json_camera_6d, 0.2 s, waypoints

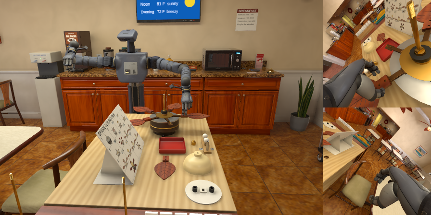R -678 -284 1687, 1 99 15, -6 15 -99, 44, tips 15 17 124, 24 76 126, 6 77 126, -10 41 66, -22 39 60. L 160 33 1562, 5 96 29, 7 -29 95, 44, tips 15 -17 124, 24 -76 125, 6 -76 126, -10 -40 61, -22 -40 55. Base. Camera 1437, -1 -95 -32
{"right": {"position": [-0.678, -0.284, 1.687], "rotation": [0.998, 0.003, -0.059, -0.059, 0.147, -0.987], "gripper": 0.044, "thumb": [0.015, 0.017, 0.124], "index": [0.024, 0.076, 0.126], "middle": [0.006, 0.077, 0.126], "ring": [-0.010, 0.041, 0.066], "little": [-0.022, 0.039, 0.060]}, "left": {"position": [0.160, 0.033, 1.562], "rotation": [-0.996, 0.029, 0.080, 0.068, -0.293, 0.954], "gripper": 0.044, "thumb": [0.015, -0.017, 0.124], "index": [0.024, -0.076, 0.125], "middle": [0.006, -0.076, 0.126], "ring": [-0.010, -0.040, 0.061], "little": [-0.022, -0.040, 0.055]}, "base": [0.000, 0.000, 0.000]}

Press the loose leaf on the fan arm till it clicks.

{"right": {"position": [-0.678, -0.284, 1.686], "rotation": [0.998, 0.003, -0.059, -0.059, 0.147, -0.987], "gripper": 0.044, "thumb": [0.016, 0.017, 0.125], "index": [0.024, 0.076, 0.126], "middle": [0.006, 0.076, 0.126], "ring": [-0.010, 0.041, 0.065], "little": [-0.021, 0.039, 0.060]}, "left": {"position": [0.160, 0.039, 1.543], "rotation": [-0.998, 0.010, 0.060, 0.054, -0.308, 0.950], "gripper": 0.045, "thumb": [0.016, -0.016, 0.124], "index": [0.024, -0.077, 0.125], "middle": [0.006, -0.077, 0.126], "ring": [-0.010, -0.040, 0.066], "little": [-0.022, -0.041, 0.058]}, "base": [0.000, 0.000, 0.000]}
